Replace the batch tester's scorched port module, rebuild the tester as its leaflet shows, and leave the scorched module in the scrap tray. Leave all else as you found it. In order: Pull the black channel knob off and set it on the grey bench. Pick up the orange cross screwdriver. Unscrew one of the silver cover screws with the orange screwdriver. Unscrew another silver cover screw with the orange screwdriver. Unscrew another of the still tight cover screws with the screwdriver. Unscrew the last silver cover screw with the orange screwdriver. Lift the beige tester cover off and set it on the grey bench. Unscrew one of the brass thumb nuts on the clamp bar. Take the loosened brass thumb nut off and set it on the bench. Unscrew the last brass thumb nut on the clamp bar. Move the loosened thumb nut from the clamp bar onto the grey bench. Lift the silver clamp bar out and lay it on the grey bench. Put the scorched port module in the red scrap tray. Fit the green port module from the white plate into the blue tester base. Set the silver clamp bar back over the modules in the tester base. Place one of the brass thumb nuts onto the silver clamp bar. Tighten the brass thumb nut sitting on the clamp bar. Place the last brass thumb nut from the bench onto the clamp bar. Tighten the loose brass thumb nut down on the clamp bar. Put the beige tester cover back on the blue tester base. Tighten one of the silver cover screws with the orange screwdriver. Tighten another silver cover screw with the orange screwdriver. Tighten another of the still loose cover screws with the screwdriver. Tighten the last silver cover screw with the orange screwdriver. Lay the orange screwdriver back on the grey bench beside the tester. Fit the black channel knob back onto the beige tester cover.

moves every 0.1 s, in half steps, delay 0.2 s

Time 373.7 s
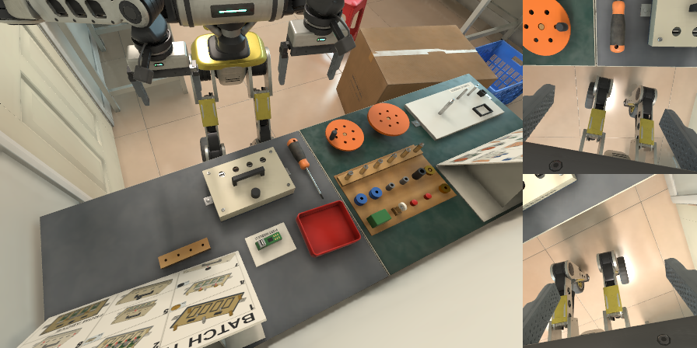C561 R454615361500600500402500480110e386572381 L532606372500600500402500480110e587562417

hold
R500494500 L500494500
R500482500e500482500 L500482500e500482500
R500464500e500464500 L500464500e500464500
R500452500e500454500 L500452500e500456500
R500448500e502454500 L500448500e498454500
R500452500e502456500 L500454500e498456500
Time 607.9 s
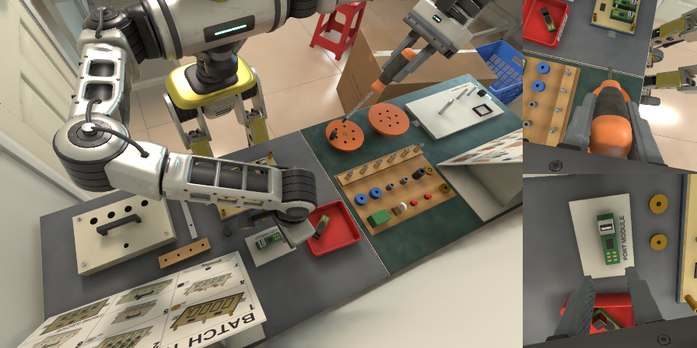C561 R518645291501600500452500588033e448577298 L575593363455587480459500591029e603580438

hold
hold
R494520498
R488540495
R486554495
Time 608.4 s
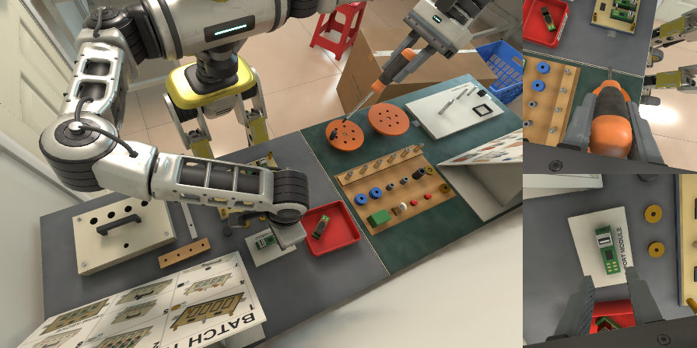C561 R516645290500600500456500590033e445576298 L575593363455587480459500591029e603580438

R488556495
R494548498
R498532498
R500514500
hold
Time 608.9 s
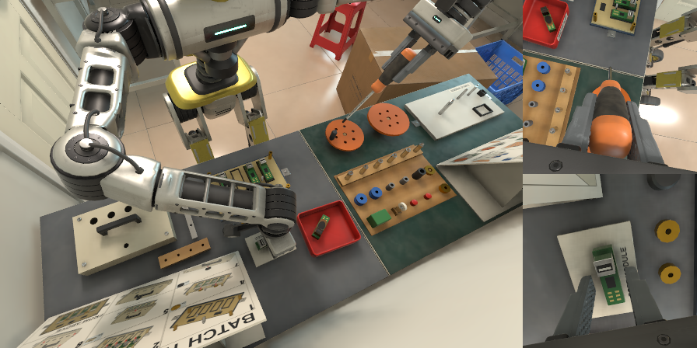C561 R513658289500600500456500590033e444582297 L575593363455587480459500591029e603580438

R500500500
R500500500500500500467
hold
hold
hold
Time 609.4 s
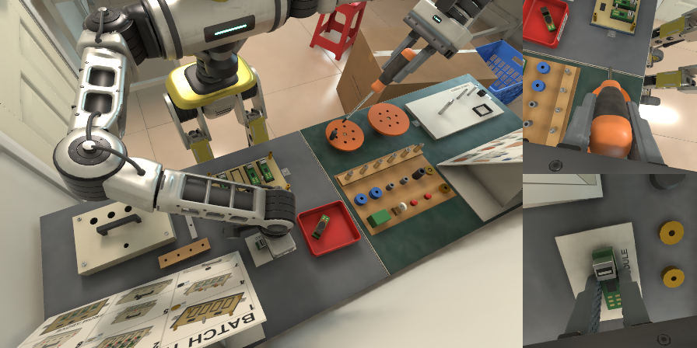C561 R513659289500600500456500590019e444583297 L575593363455587480459500591029e603580438

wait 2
R500474500
R500446500
R498424506500504500500
R491418517500516500500
R477444545500550500500e472456502
R465480572500582500500
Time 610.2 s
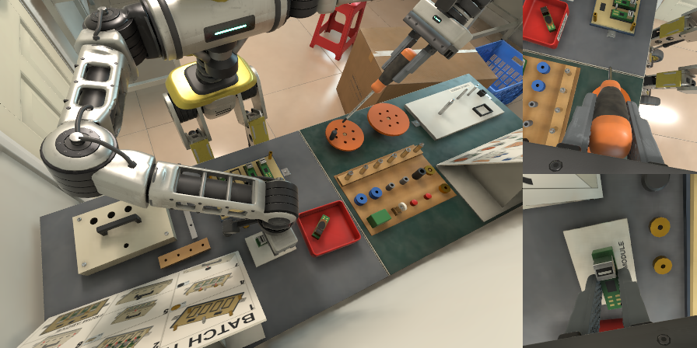C561 R513649290500600500457500590019e443578297 L575593363455587480459500591029e603580438

R458500585502596500500
R458502589502600500500
R458502589502600500500
R458504589500600502500
R458508585500598502500
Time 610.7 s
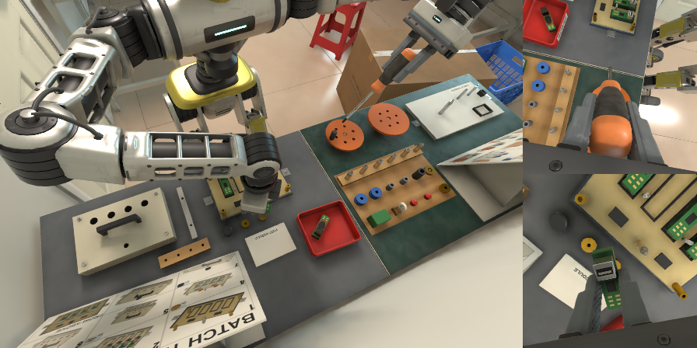C561 R504642308500600500527500596019e434571297 L575593363455587480459500591029e603580438

R460512582502598500500e498488502
R470524560502572500500
R484540531500532500500
R495538510
R500520502502502500500
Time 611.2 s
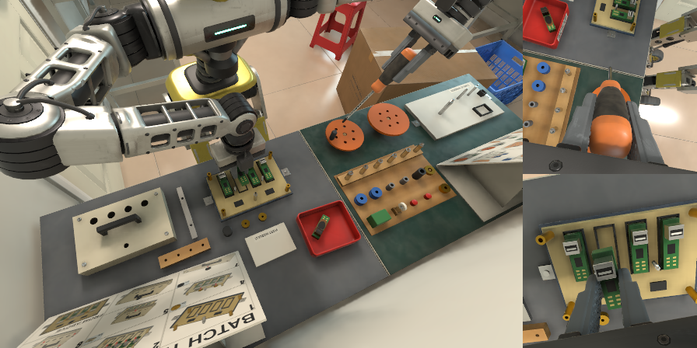C561 R493645330500600500590500544019e432568298 L575593364455587480459500591029e603580438

hold
R500500500500500500500
hold
R500508500
R500522500
R500528500
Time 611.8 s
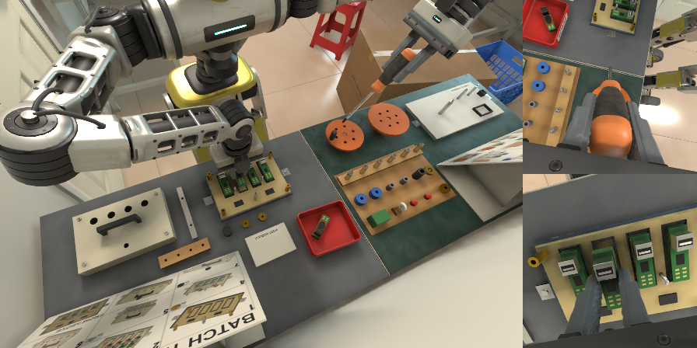C561 R493650331500600500592500540019e434571297 L575593363455587480459500591029e603580438

R500524500
R500518500
R500516500
R500512500
hold
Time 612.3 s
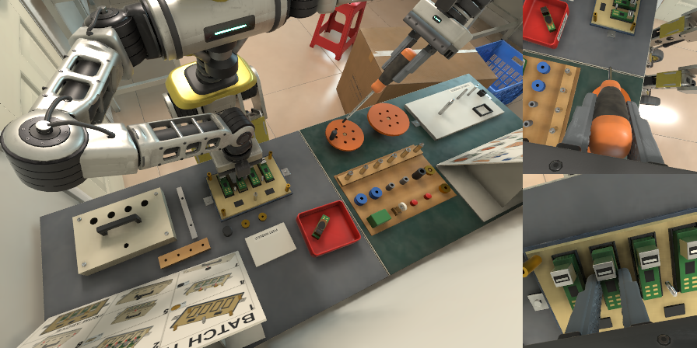C561 R493656331500600500591500540019e435575297 L575593363455587480459500591029e603580438

hold
R500504500500500500510
R500504500500500500509
hold
hold
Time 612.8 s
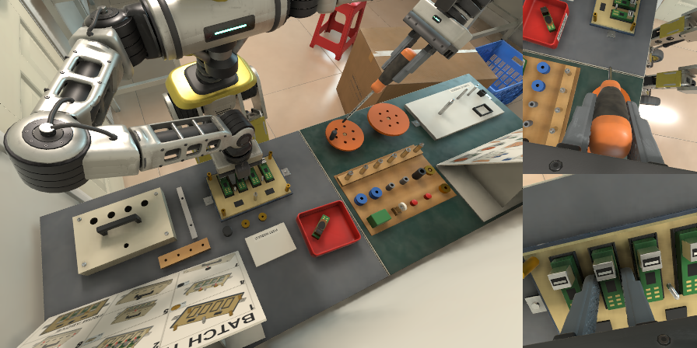C561 R493657331500600500592500540029e435575297 L575593363455587480459500591029e603580438

R498494500
R498470500
R498446498500494500506
R488440493500470500500e472462506
R477450486500442500500e459466507
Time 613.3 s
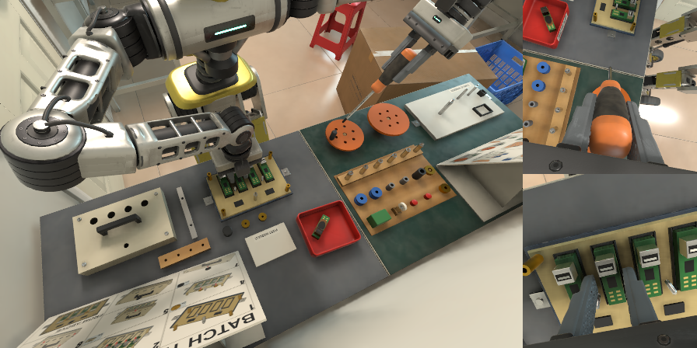C561 R492653331500600500591500541030e434574297 L575593363455587480459500591029e603580438

R467470482500416500500e451484507
R461490477500396500500e446502504
R458500475500388500500e443506506
R458500475500386500500
R457500477500386500500
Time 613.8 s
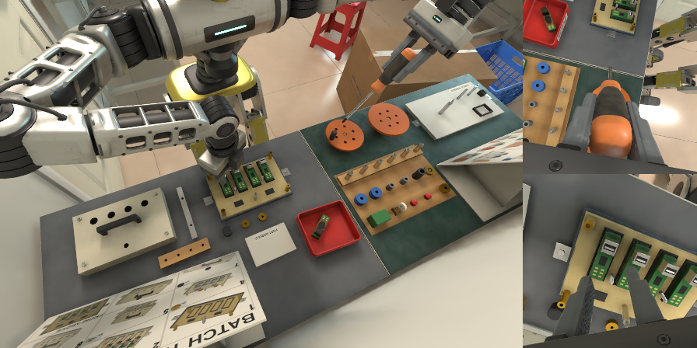C561 R485645326500600500543500590034e423568298 L575593363455587480459500591029e603580438

R458500475500386500500
R456500475500386500500e445506518
R456500475500386500500e447506520
R458500475498386500500e446506522
R458502475498384500500
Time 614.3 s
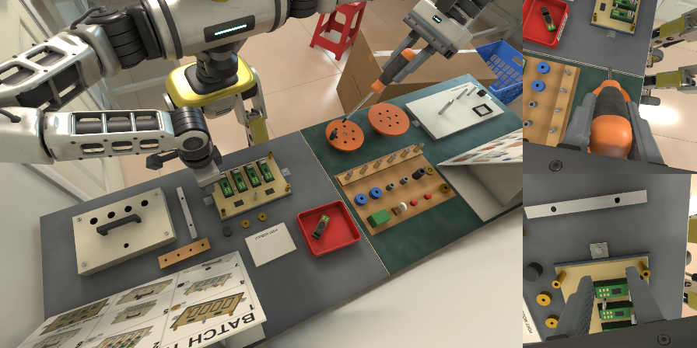C561 R473644320501600500442500581034e407571302 L575593363455587480459500591029e603580438

R457500477500384500500
R457500477500388502500
R461500477500398502500e460508523
R469500482500416502500e467504520
R483500491500452500500
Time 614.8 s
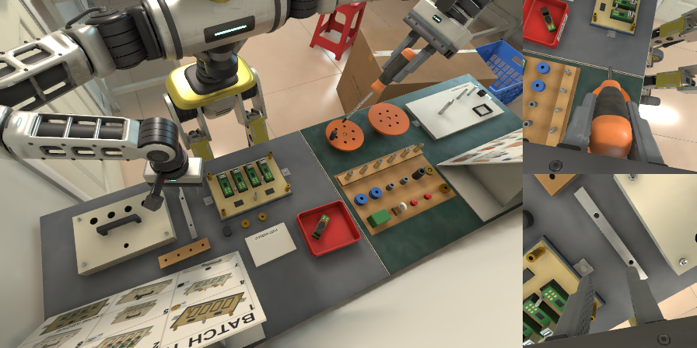C561 R461645313500600500401500489034e392574309 L575593363455587480459500591029e603580438

R494500496500482500500
hold
hold
R502522494
R505544488
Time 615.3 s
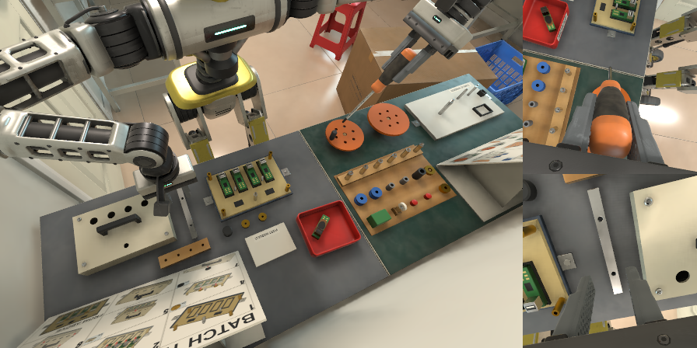C561 R458645311500600500409500459034e387575312 L575593363455587480459500591029e603580438

R507562486
R507568486
R505556492
R500536498
R500518500
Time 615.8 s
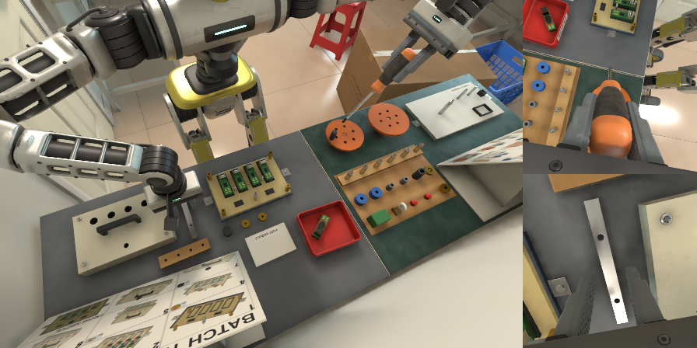C561 R459658308500600501409500459034e391579309 L575593363455587480459500591029e603580438

hold
hold
R500498500500500500466
hold
hold
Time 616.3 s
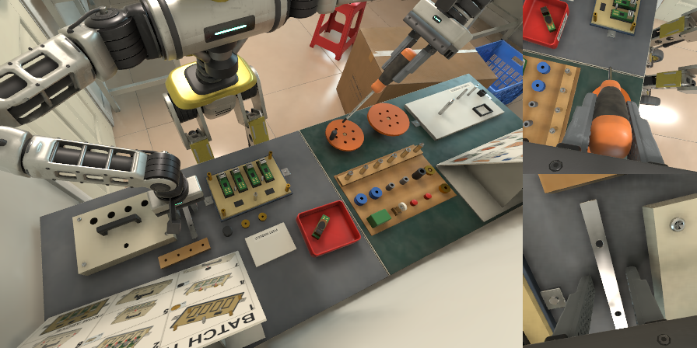C561 R459662308500600500409500459034e392580308 L575593363455587480459500591029e603580438

hold
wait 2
R500474500e496484504
R502448500
R508426505500506500500
R517420509500518500500
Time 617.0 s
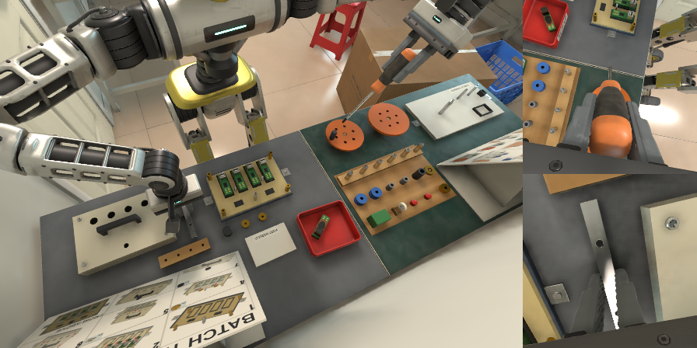C561 R460658308500600500409500459013e392579308 L575593363455587480459500591029e603580438

R543446521500548500500
R568480533500578502500e577472461
R584500540500594502500e601476455
R590502540500600498500e605482463
R589502544500604498500e606488471
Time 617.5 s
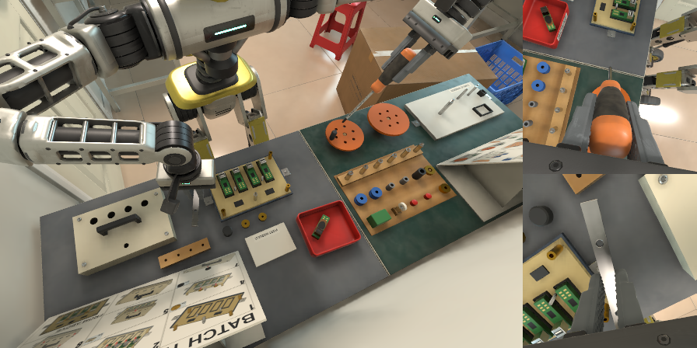C561 R471645313499600500400499502013e399572305 L575593363455587480459500591029e603580438

R591502544500606498500e613490482
R586504540500598498500e605490491
R576506535500588498500
R550518525500560498500
R525532512500528500500
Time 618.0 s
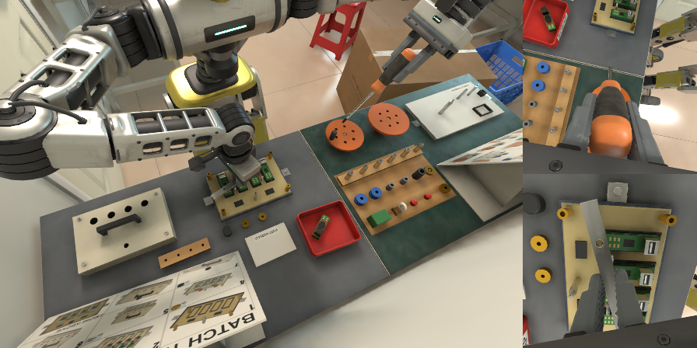C561 R495646325500600500442500581013e429568298 L575593363455587480459500591029e603580438

R508534503
R502524500500502498500
R500516500
R498514500
R498514500
